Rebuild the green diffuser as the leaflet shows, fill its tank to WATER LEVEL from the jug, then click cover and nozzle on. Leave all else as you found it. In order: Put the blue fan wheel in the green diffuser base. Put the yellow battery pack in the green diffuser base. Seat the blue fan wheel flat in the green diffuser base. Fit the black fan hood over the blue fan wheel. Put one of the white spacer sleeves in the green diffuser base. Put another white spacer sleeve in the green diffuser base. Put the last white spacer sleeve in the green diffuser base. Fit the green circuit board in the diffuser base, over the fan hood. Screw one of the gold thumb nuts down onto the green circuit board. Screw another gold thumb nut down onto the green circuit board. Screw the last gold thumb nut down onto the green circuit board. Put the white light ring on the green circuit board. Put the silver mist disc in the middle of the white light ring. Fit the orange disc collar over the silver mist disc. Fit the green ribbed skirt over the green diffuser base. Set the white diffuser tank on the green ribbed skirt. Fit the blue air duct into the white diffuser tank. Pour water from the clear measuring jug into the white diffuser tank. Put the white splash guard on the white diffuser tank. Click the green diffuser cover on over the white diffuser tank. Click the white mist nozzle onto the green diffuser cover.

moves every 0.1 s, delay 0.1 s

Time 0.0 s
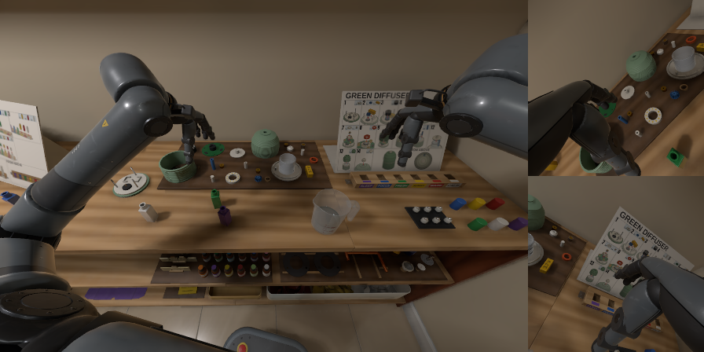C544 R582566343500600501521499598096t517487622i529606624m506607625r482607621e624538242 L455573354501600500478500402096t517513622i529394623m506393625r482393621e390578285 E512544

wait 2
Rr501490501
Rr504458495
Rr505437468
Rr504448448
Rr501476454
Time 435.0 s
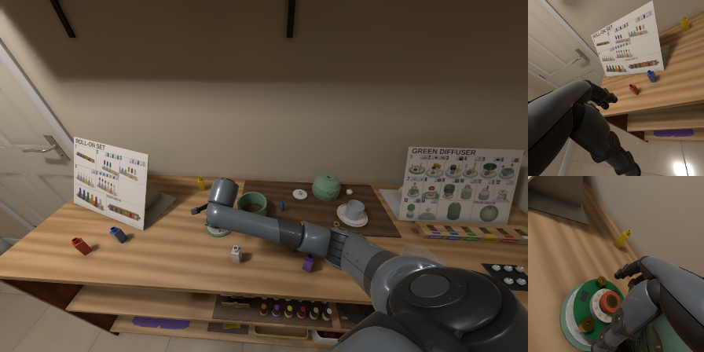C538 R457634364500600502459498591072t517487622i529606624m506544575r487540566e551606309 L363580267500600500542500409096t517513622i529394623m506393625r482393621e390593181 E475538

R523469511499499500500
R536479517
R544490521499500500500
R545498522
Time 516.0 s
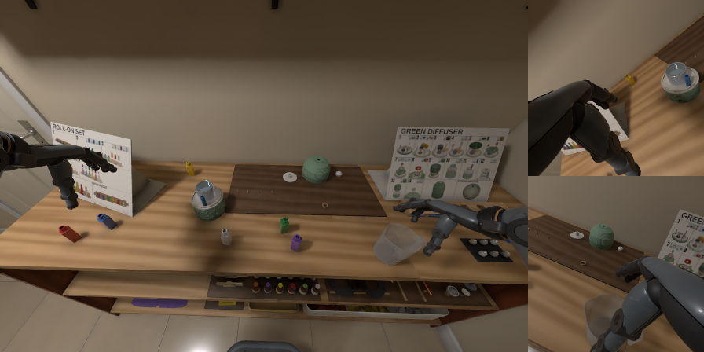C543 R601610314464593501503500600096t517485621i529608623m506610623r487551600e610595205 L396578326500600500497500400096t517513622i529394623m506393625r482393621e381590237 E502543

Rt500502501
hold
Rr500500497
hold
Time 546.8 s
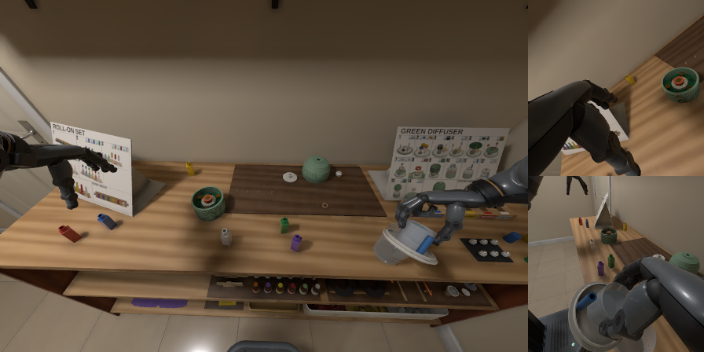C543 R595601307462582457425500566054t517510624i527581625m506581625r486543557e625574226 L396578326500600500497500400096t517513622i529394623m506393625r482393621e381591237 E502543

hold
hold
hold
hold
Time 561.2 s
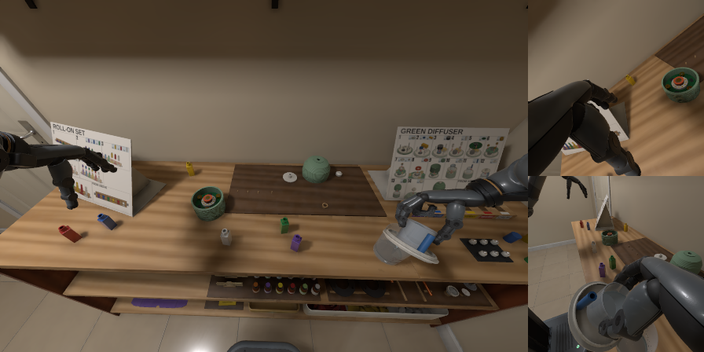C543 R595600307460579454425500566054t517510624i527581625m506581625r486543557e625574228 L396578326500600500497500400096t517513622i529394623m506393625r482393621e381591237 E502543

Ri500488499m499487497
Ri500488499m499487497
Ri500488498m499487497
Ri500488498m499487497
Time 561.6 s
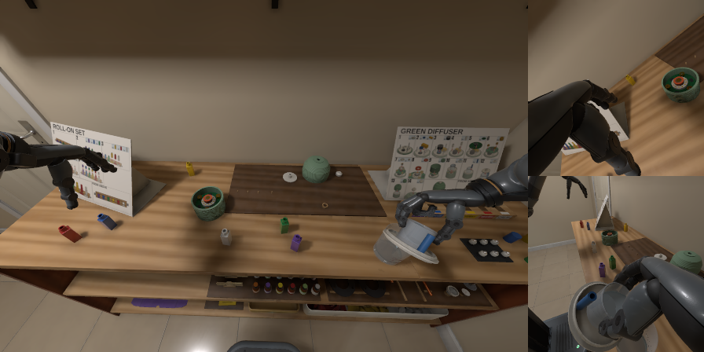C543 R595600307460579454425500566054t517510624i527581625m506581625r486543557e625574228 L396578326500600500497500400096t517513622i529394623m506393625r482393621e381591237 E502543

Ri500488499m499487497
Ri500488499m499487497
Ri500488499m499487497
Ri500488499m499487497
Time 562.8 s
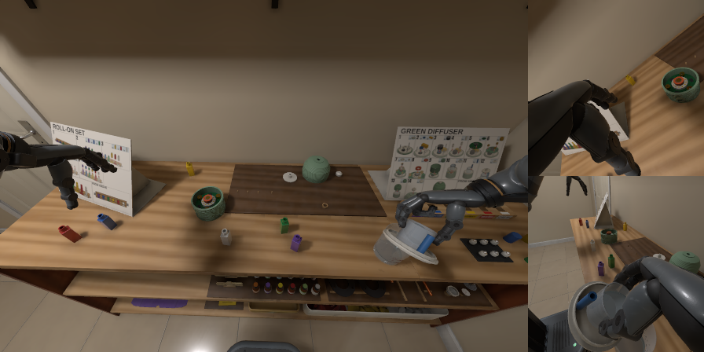C543 R596601307462582457425500566054t517510624i527581625m506581625r486543557e625574227 L396578326500600500497500400096t517513622i529394623m506393625r482393621e380590237 E502543

R498503498512500490500i500488499m499487497
R498504497513499489500i500488499m499487497
R498504497513499488500i500488499m499487497
R498503498513500488500i500488499m499487497
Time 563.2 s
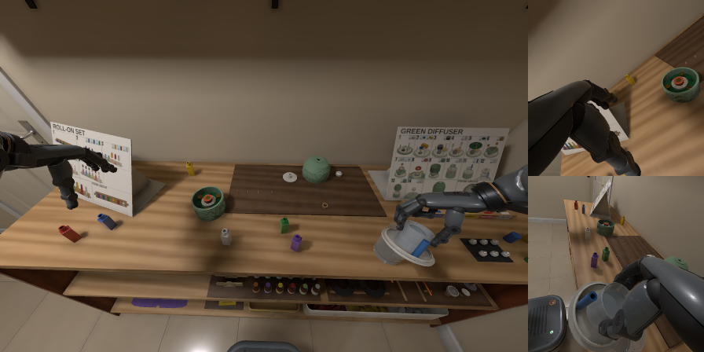C543 R595603307477593473425500566054t517510624i527581625m506581625r486543557e624576220 L396578326500600500497500400096t517513622i529394623m506393625r482393621e381590237 E502543

R499502499513500489500i500488498m499487497
R499502499512500490500i500488498m499487497
R499503499511500491500i500488499m499487497
R499502500508500493500i500488499m499487497
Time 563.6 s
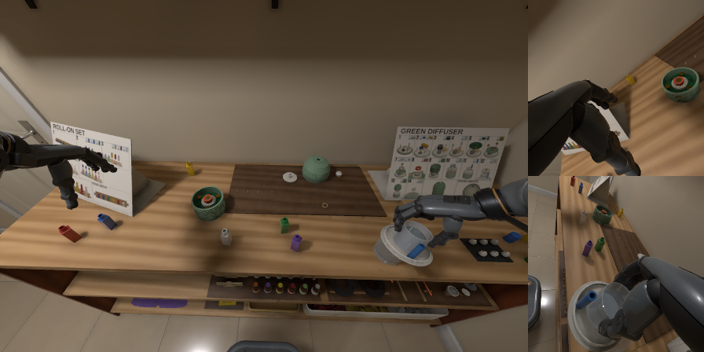C543 R595605307494600494425500566054t517510624i527581624m506581625r486543557e621579211 L396578326500600500497500400096t517513622i529394623m506393625r482393621e381590237 E502543

R500501500506500495500i500488499m499487497
R500501500504499497500i500488499m499487497
Ri500488499m499487497
R500500500500500499500i500488499m499487497
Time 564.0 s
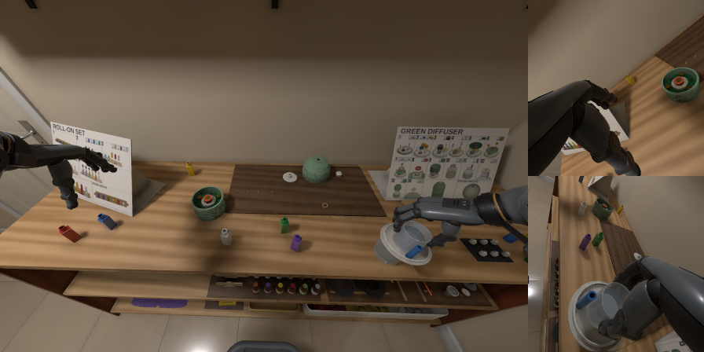C543 R596605308499600500425500566054t517510624i527581625m506581625r486543557e620580208 L396578326500600500497500400096t517513622i529394623m506393625r482393621e381590237 E502543

Ri500488499m499487497
Ri500488499m499487497
Ri500488499m499487497
Ri500488499m499487497
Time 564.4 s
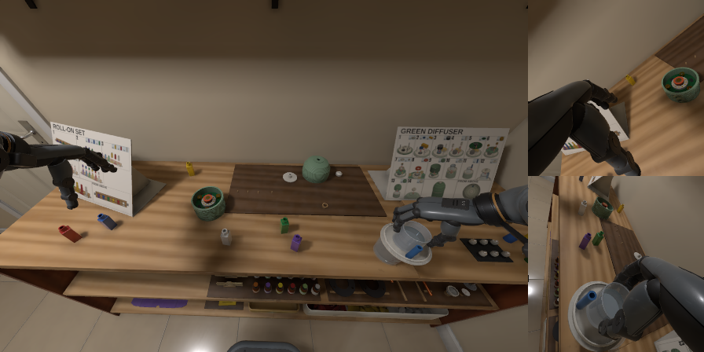C543 R596605308500600500425500566054t517510624i527581625m506581625r486543557e620580208 L396578326500600500497500400096t517513622i529394623m506393625r482393621e381591237 E502543

Rt501525496i500488499m499487497
Ri500488499m499487497
Ri500488498m499487497
Ri500488498m499487497
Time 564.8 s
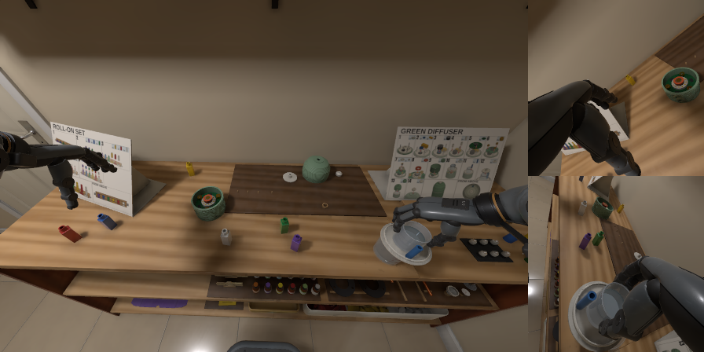C543 R596605308500600500425500566054t517510624i527581625m506581625r486543557e620580208 L396578326500600500497500400096t517513622i529394623m506393625r482393621e381591237 E502543

Ri500488499m499487497
Ri500488499m499487497
Rt502525496i500488499m499487497
Ri500488499m499487497
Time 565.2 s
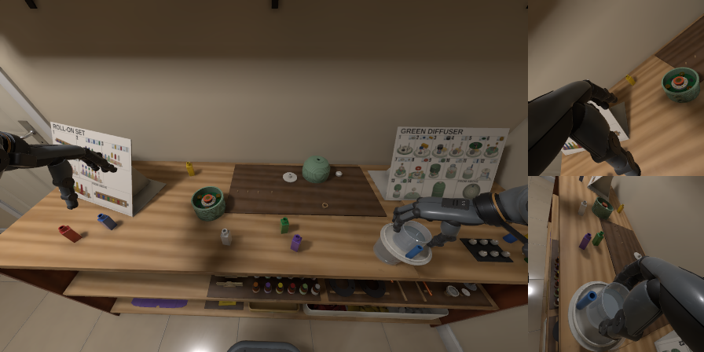C543 R596605308500600500425500566054t517510624i527581625m506581625r486543557e620580208 L396578326500600500497500400096t517513622i529394623m506393625r482393621e381591237 E502543

Ri500488499m499487497
Ri500488499m499487497
Ri500488499m499487497
Ri500488499m499487497
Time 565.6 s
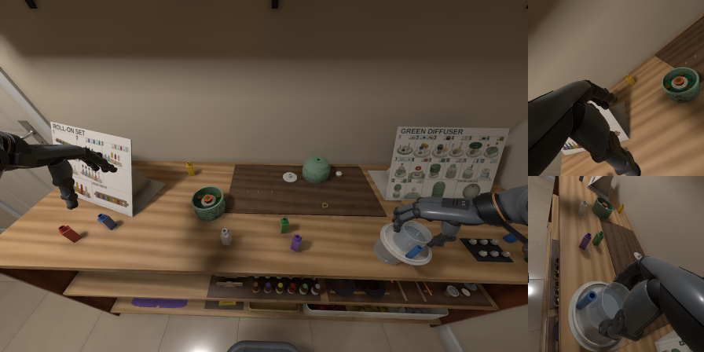C543 R596605308500600500425500566054t517510624i527581625m506581625r486543557e620580208 L396578326500600500497500400096t517513622i529394623m506393625r482393621e381591237 E502543

Ri500488499m499487497
Ri500488499m499487497
Ri500488499m499487497
Ri500488498m499487497
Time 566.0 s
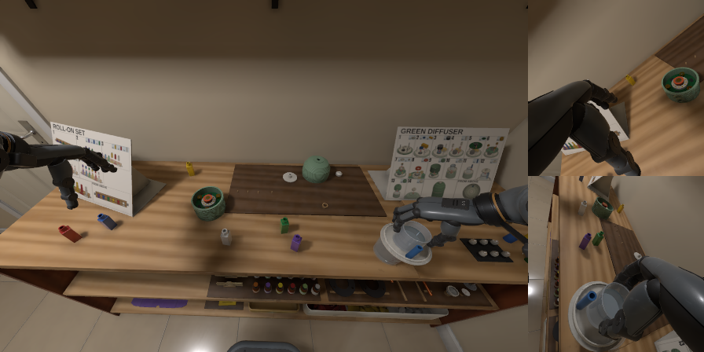C543 R596605308500600500425500566054t517510624i527581625m506581625r486543557e620580208 L396578326500600500497500400096t517513622i529394623m506393625r482393621e381591237 E502543

Ri500488498m499487497
Ri500488499m499487497
Ri500488499m499487497
Ri500488499m499487497
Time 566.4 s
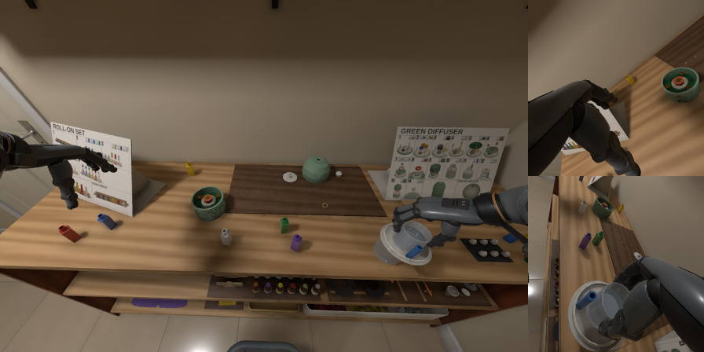C543 R596605308500600500425500566054t517510624i527581625m506581625r486543557e620580208 L396578326500600500497500400096t517513622i529394623m506393625r482393621e381591237 E502543

Ri500488499m499487497
Ri500488499m499487497
Ri500488499m499487497
Ri500488499m499487497
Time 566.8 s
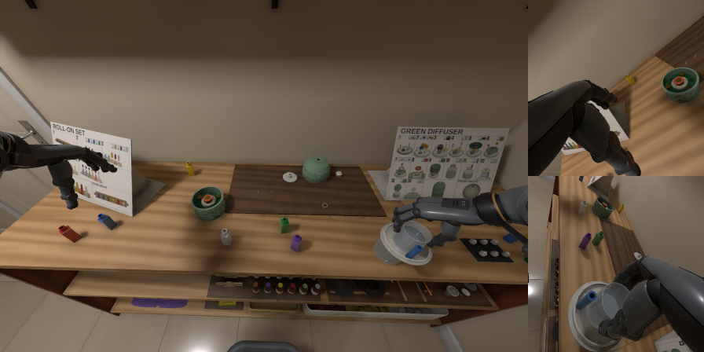C543 R596605308500600500425500566054t517510624i527581625m506581625r486543557e620580208 L396578326500600500497500400096t517513622i529394623m506393625r482393621e381591237 E502543

R499499500i500488499m499487497
R498499504i500488499m499487497
R497499509500499500500i500488499m499487497
R494499516i500488499m499487497
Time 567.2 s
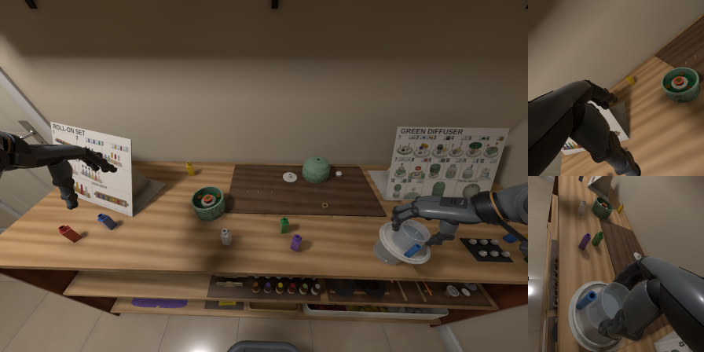C543 R595605310500600500425500566054t517510624i527581625m506581625r486543557e621579211 L396578326500600500497500400096t517513622i529394623m506393625r482393621e381591237 E502543

R491499521500498500500i500488498m499487497
R488500526501497500500i500488498m499487497e509487526
R484500531501497500500i501488499m499487497
R481499534500497500500i501488499m499487497
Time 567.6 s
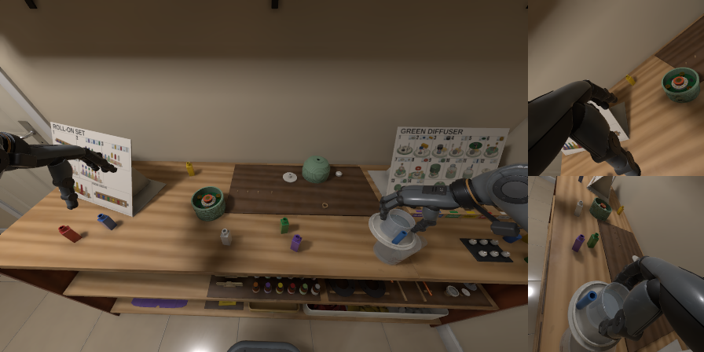C543 R591605319500600500422500563054t517510624i527581625m506581625r486543557e624576218 L396578326500600500497500400096t517513622i529394623m506393625r482393621e381591237 E502543

R479499534500497500500i501488499m499487497
R476499533501497500500i501488499m499487497
R474499532501497500500i501488499m499487497
R472499531501497500500i501488499m499487497
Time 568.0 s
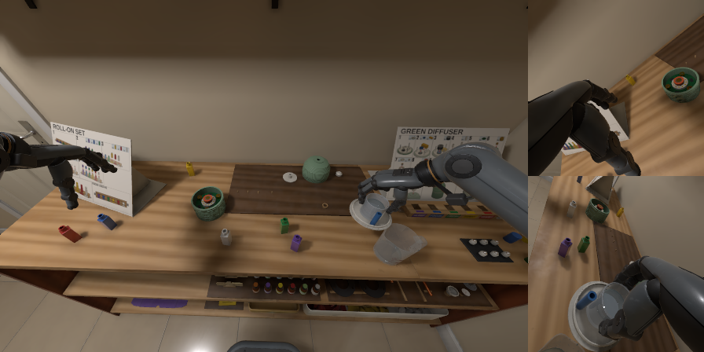C543 R579605336501600499419501559054t517510624i527581625m506581625r486543557e626570240 L396578326500600500497500400096t517513622i529394623m506393625r482393621e381591236 E502543

R470499529501496501500i501488499m499487497
R469499528501497501500i501488499m499487497
R467499527501497500500i501488499m499487497
R466499525501497500500i501488499m499487497
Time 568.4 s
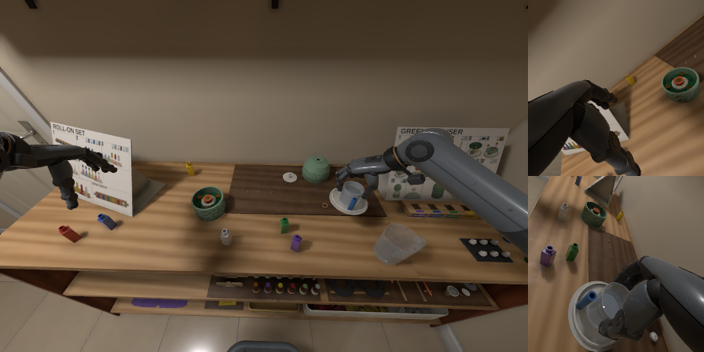C543 R566605348501600499416501554054t517510624i527581625m506581625r486543557e620575257 L396578326500600500497500400096t517513622i529394623m506393625r482393621e381591236 E502543

R465499524501497501500i501488499m499487497
R464499522501497501500i501488499m499487497
R462500520501497500500i501488499m499487497
R462500518501497500500i501488499m499487497
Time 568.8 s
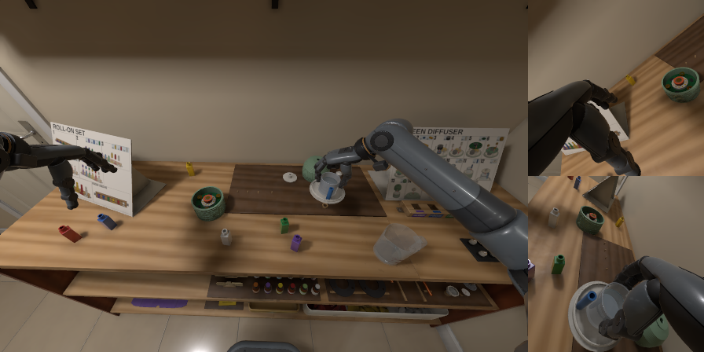C543 R552605357500600499414501551054t517510624i527581625m506581625r486543557e614577268 L396578326500600500497500400096t517513622i529394623m506393625r482393621e381591236 E502543

R462499517501497500500i501488499m499487497
R462499516501497500500i501488499m499487497
R461499514501497501500i501488499m499487497
R460500513501497501500i501488499m499487497
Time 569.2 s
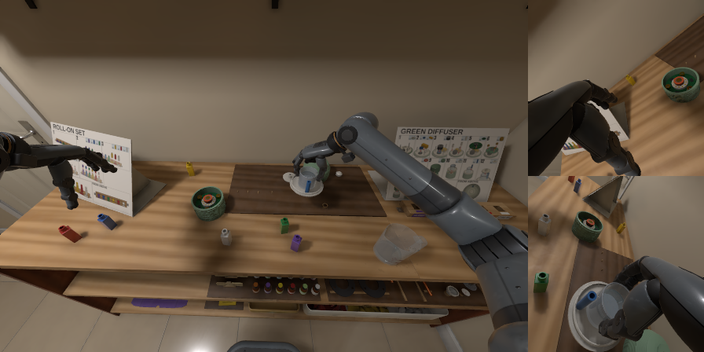C543 R533605366500600499411501546054t517510624i527581625m506581625r486543557e601580284 L396578326500600500497500400096t517513622i529394623m506393625r482393621e381591236 E502543

R460501511501498500500i501488499m499487497
R460503509501498500500i501488499m499487497
R460504508501497500500i501488499m499487497
R459504507500497500500i501488499m499487497
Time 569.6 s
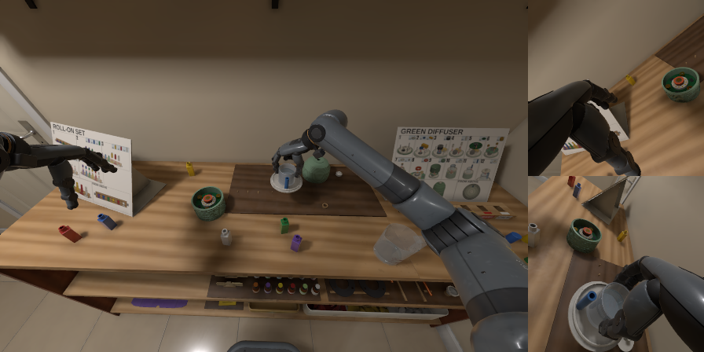C543 R517607370500600500410501543054t517510624i527581625m506581625r486543557e593580290 L396578326500600500497500400096t517513622i529394623m506393625r482393621e381591236 E502543

R460504505500498501500i501488499m499487497
R459505503501498501500i501488499m499487497
R460505502501497500500i501488499m499487497
R460505501i501488498m499487497
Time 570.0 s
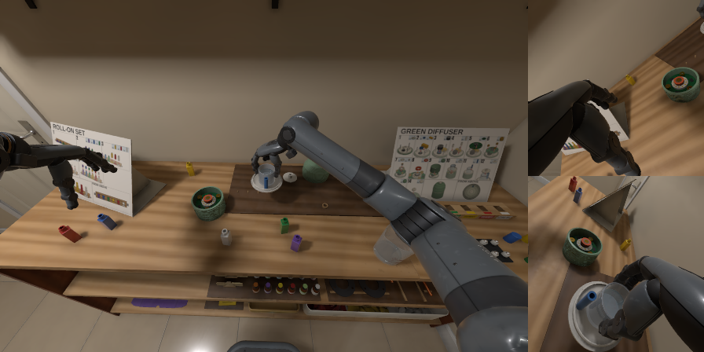C543 R497609372500600500408501539054t517510624i527581625m506581625r486543557e577580299 L396578326500600500497500400096t517513622i529394623m506393625r482393621e381591236 E502543

R459506500501498500500i501488498m499487497
R459506498500497500500i501488499m499487497
R460504497t503525496i501488499m499487497
R459504495501498501500i501488499m499487497
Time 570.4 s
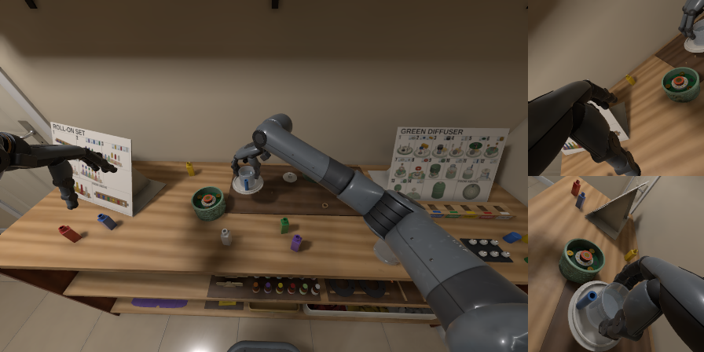C543 R481612372501600499407501536054t517510624i527581625m506581625r486543557e567579302 L396578326500600500497500400096t517513622i529394623m506393625r482393621e381591236 E502543

R459505494501497501500i501488499m499487497
R460504493i501488499m499487497e472494503
R461503492501498500500t501525496i501488499m499487497e472492503
R462502491501497500500i501488499m499487497
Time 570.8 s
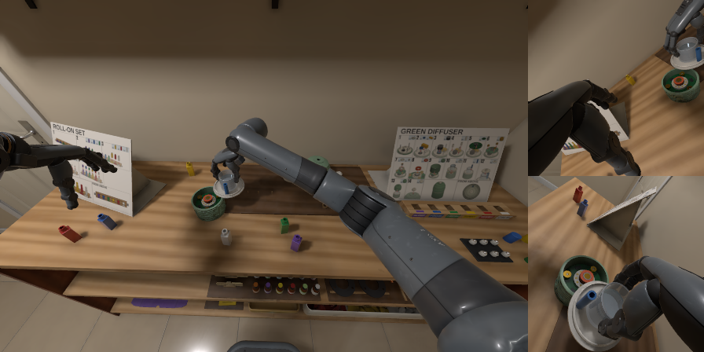C543 R461614369501600500405501532054t518510624i527581625m506581625r486543557e550576304 L396578326500600500497500400096t517513622i529394623m506393625r482393621e381591236 E502543

R463501490i501488499m499487497
R468501490500499501500i501488499m499487497
R475500491500498501500i501488499m499487497
R481499493i501488499m499487497
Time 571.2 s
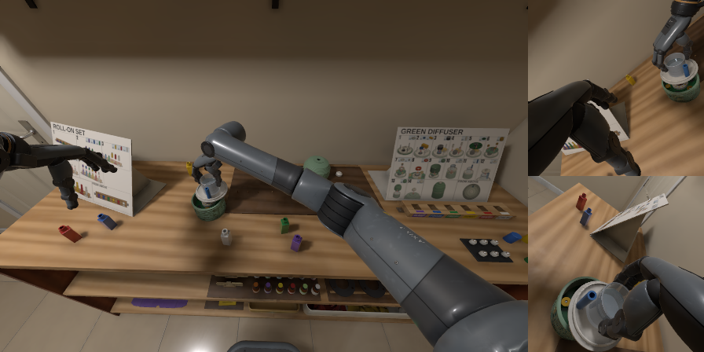C543 R447615365500600500404500529054t518510624i527581625m506581625r486543557e539574303 L396578326500600500497500400096t517513622i529394623m506393625r482393621e381591237 E502543

R487500495i501488499m499487497
R493500498i501488499m499487497
Ri501488499m499487497
Ri501488499m499487497
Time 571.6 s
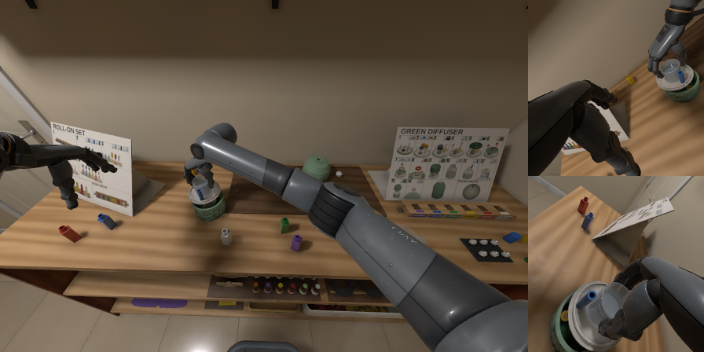C543 R443615364500600500404500529054t518510624i527581625m506581625r486543557e536573302 L396578326500600500497500400096t517513622i529394623m506393625r482393621e381591237 E502543

Ri501488499m499487497
Ri501488499m499487497
Ri501488499m499487497
R500499499t501525496i501488499m499487497
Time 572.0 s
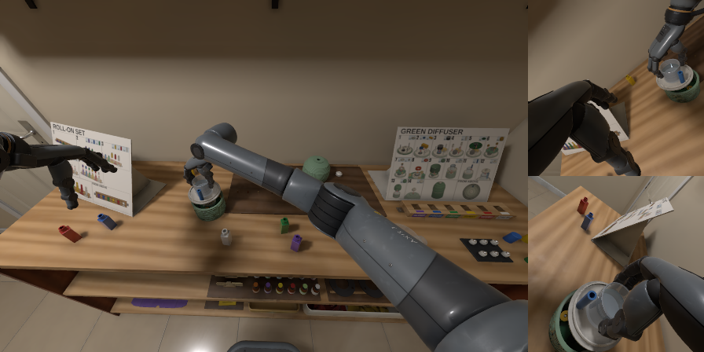C543 R443615364500600500404500529054t518510624i527581625m506581625r486543557e536573302 L396578326500600500497500400096t517513622i529394623m506393625r482393621e381591237 E502543

Ri501488499m499487497
Ri501488499m499487497
Ri501488499m499487497
Ri501488499m499487497
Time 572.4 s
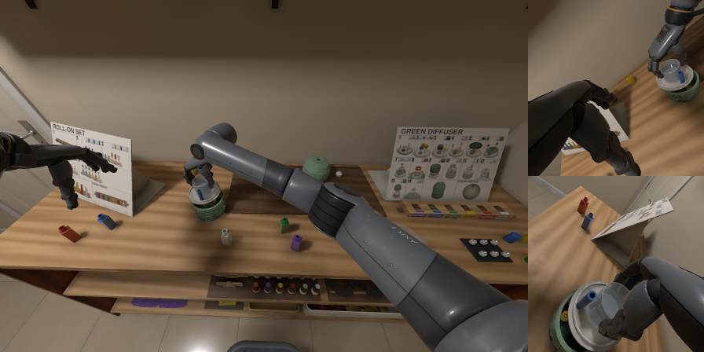C543 R443615363500600500404500529054t517510624i527581625m506581625r486543557e536574302 L396578326500600500497500400096t517513622i529394623m506393625r482393621e381591237 E502543

Ri501488499m499487497
Ri501488499m499487497
Ri501488499m499487497
Ri501488499m499487497
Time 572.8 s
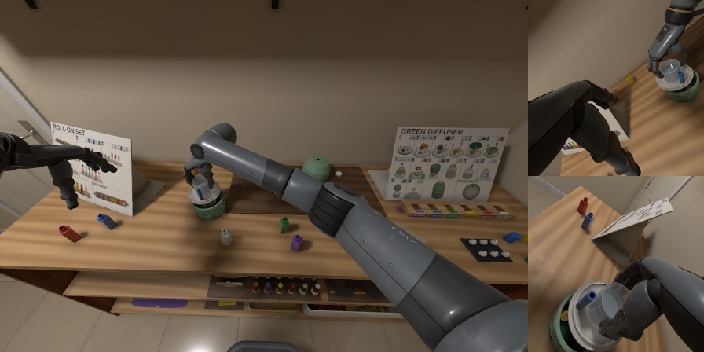C543 R443615363500600500404500529054t517510624i527581625m506581625r486543557e536574302 L396578326500600500497500400096t517513622i529394623m506393625r482393621e381591237 E502543

Ri501488499m499487497
Ri501488499m499487497
Ri501488499m499487497
R502500497499500498500i501488499m499487497
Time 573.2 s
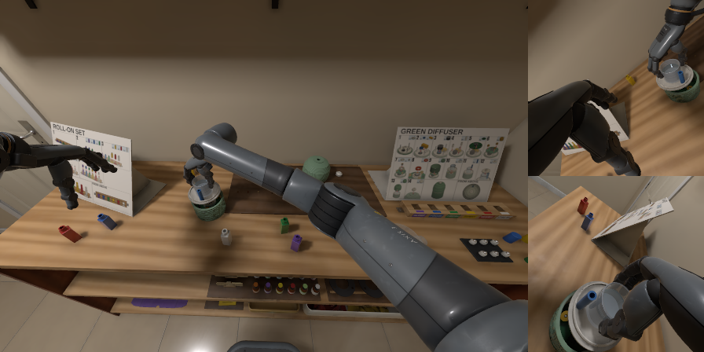C543 R443615363500600500404500529054t517510624i527581625m506581625r486543557e536574302 L396578326500600500497500400096t517513622i529394623m506393625r482393621e381591237 E502543

R504501495499500496500i501488499m499487497
R504503494499500496500i501488499m499487497
R504504494499500496500i501488499m499487497
R502503496i501488499m499487497
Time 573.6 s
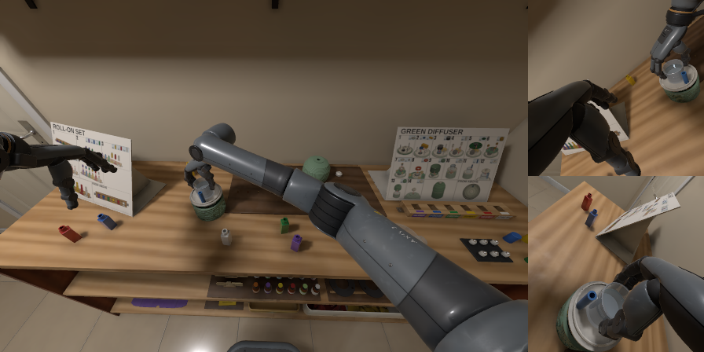C543 R444617361506600498404506529054t517510624i527581625m506581625r486543557e536574302 L396578326500600500497500400096t517513622i529394623m506393625r482393621e381591237 E502543

R501502499i501488499m499487497
R500502500i501488499m499487497
R500502500i501488499m499487497
R499501500i501488499m499487497
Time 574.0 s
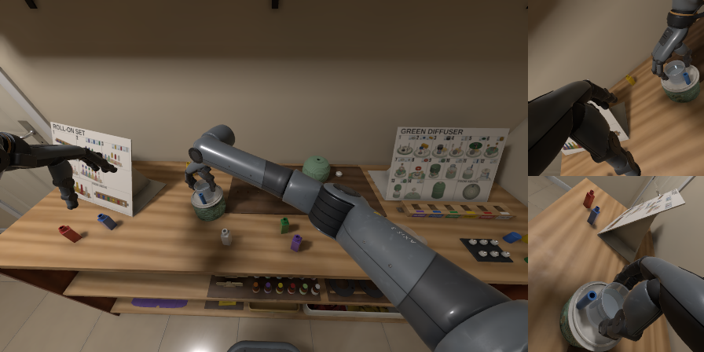C543 R444618361506600498404507529054t517510624i527581625m506581625r486543557e536574302 L396578326500600500497500400096t517513622i529394623m506393625r482393621e381591236 E502543

R498501500i501488499m499487497
Ri501488499m499487497
R499500500500499501500i501488499m499487497
R500500500500500502500i501488499m499487497
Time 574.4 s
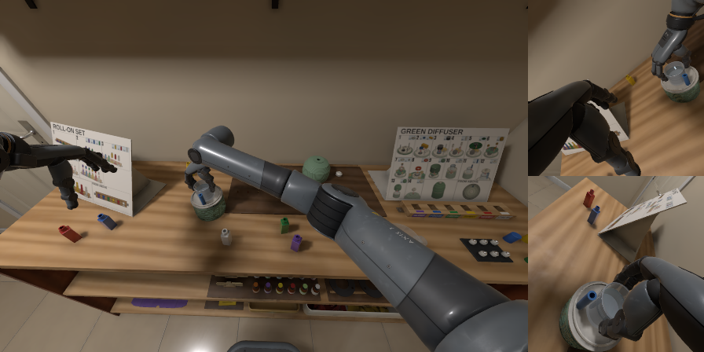C543 R444619361506600498404506528054t517510624i527581625m506581625r486543557e535574302 L396578326500600500497500400096t517513622i529394623m506393625r482393621e381591237 E502543

R501501499501500503500i501488499m499487497
R501501499501500503500i501488499m499487497
R502501499501500502500i501488499m499487497
R502501499501500502500i501488499m499487497
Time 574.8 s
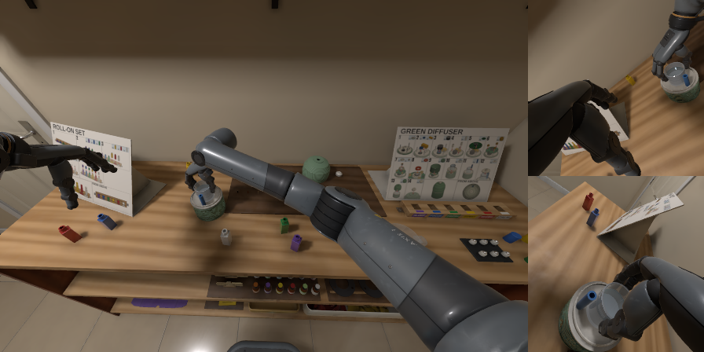C543 R444619361502600499404502528054t517510624i527581625m506581625r486543557e537576302 L396578326500600500497500400096t517513622i529394623m506393625r482393621e381591237 E502543

R501502499500500502500i501488499m499487497
R501502500i501488499m499487497
R501502500i501488499m499487497
R501502500i501488499m499487497
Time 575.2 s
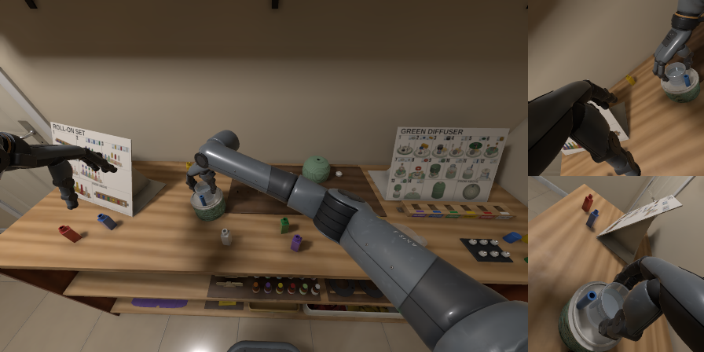C543 R444620361500600500404500528054t517510624i527581625m506581625r486543557e539578302 L396578326500600500497500400096t517513622i529394623m506393625r482393621e381591237 E502543

Ri501488499m499487497
Ri501488499m499487497
Ri501488499m499487497
Rt500520498i501491499m499489498
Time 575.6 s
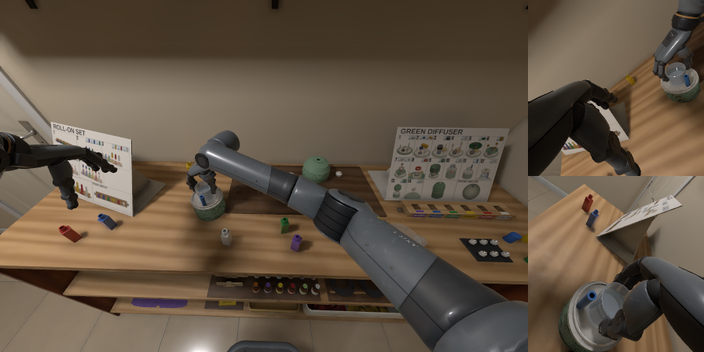C543 R444620361500600500404500528054t517510624i527581625m506581625r486543557e539578302 L396578326500600500497500400096t517513622i529394623m506393625r482393621e381591237 E502543

Rt500508500i500496500m499496500
Rt500499500i500501500m500501500
Rt500499500
Rt500499500i500502500m500502500
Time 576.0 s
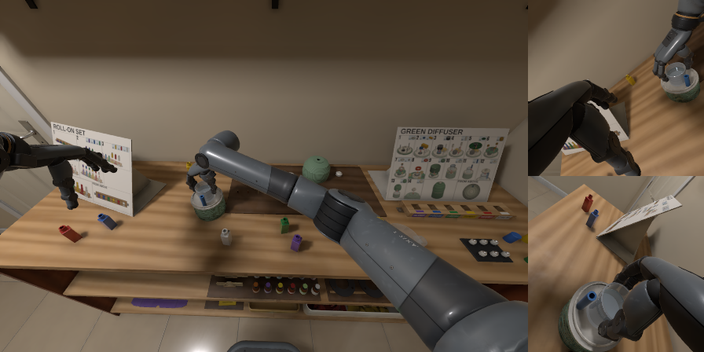C543 R444620361500600500404500528057t517508624i527582625m506582625r486543557e539578302 L396578326500600500497500400096t517513622i529394623m506393625r482393621e381591237 E502543

Rt500498500i500502500m500502500
Rt500495500i500505500m500505500r500500501
Ri501506500m500506500r500499505
Rt500497500i500504500r500498506
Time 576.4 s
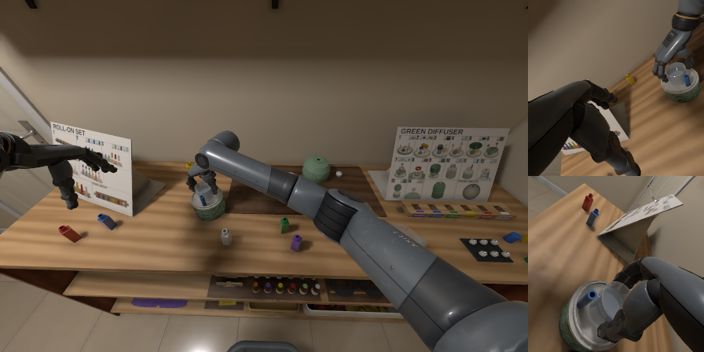C543 R445621361500600499404501528067t517504624i527588625m506587625r487542558e539578302 L396578326500600500497500400096t517513622i529394623m506393625r482393621e381591237 E502543

Rr500498507
Rt500501500r500499505
Rt500501500
hold
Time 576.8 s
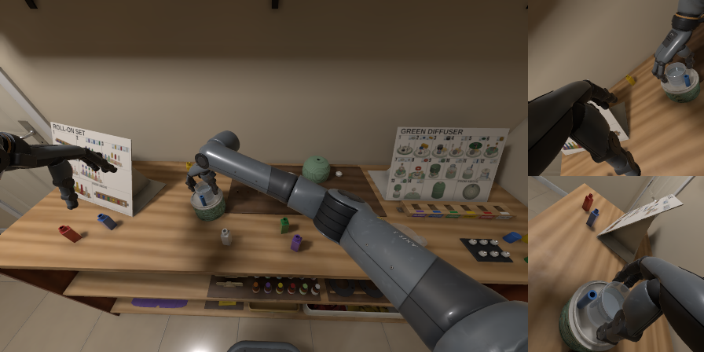C543 R445621361500600499404501528069t517504624i527589625m506589625r487540566e539578302 L396578326500600500497500400096t517513622i529394623m506393625r482393621e381591237 E502543

Rr500500501
R500498499
R500492499
R501484500
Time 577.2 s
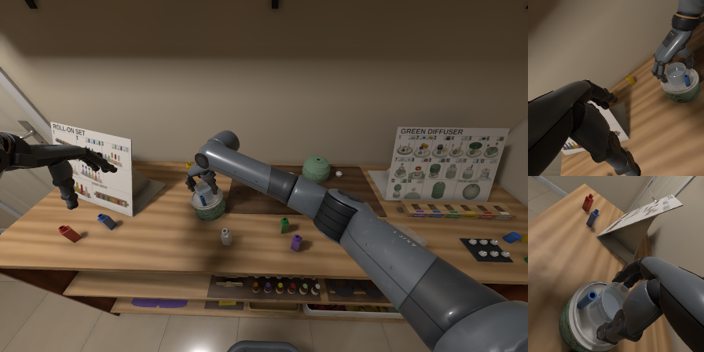C543 R445619361500600499404501528069t517504624i527589625m506589625r487540567e539577302 L396578326500600500497500400096t517513622i529394623m506393625r482393621e381591237 E502543

R505473501500501500500
R512466500500503500500
R527469499500506500500
R542478499500510500500e543504503
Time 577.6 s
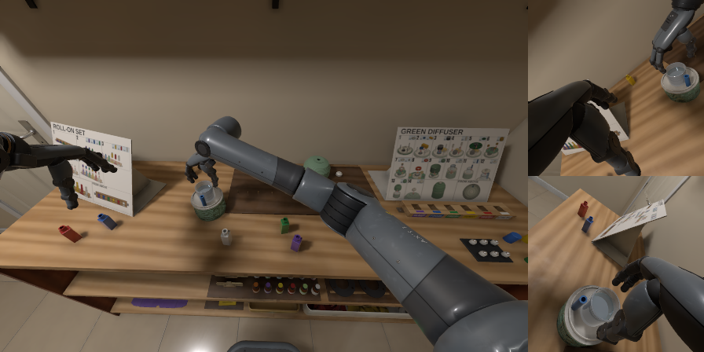C543 R451606361500600500406500533069t517504624i527589625m506589625r487540567e546575304 L396578326500600500497500400096t517513622i529394623m506393625r482393621e381591237 E502543

R551487499500512500500e549507499
R554493499499511500500
R553497498499511500500
R552499498499511499500
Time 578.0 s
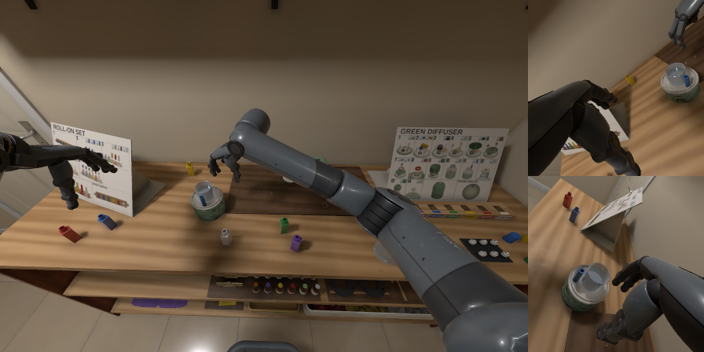C543 R473602360499600500413499549069t517504624i527589625m506589625r487540567e567579301 L396578326500600500497500400096t517513622i529394623m506393625r482393621e381591236 E502543

R552501498499511499500
R553501499499511499500
R554501499499512499500
R553500498499511500500
